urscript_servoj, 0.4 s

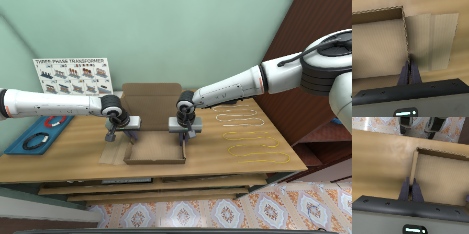R joints 103 9 -126 91 -75 56 -108, 446 -34 23, 0 1 -100, -1 100 1, 9. L joints 96 43 -119 105 -103 60 -111, 483 214 17, 18 1 -98, -4 100 0, 7. Torso joints 401. Base. Head 0 47. Camera 148 1 530, 68 0 -73, 0 -100 0
servoj([1.7955, 0.1555, -2.2058, 1.5805, -1.3103, 0.9750, -1.8808]) # right
rq_move(237) # right
servoj([1.6782, 0.7477, -2.0842, 1.8258, -1.7919, 1.0508, -1.9451]) # left
rq_move(241) # left
set_torso([0.401])
set_base([0.000, 0.000, 0.0000])
set_head([0.0014, 0.8215])

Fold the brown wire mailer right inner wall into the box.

servoj([1.7805, 0.1634, -2.2081, 1.5738, -1.3113, 0.9642, -1.8938]) # right
rq_move(241) # right
servoj([1.6767, 0.7472, -2.0840, 1.8246, -1.7930, 1.0492, -1.9450]) # left
rq_move(143) # left
set_head([0.0018, 0.8193])
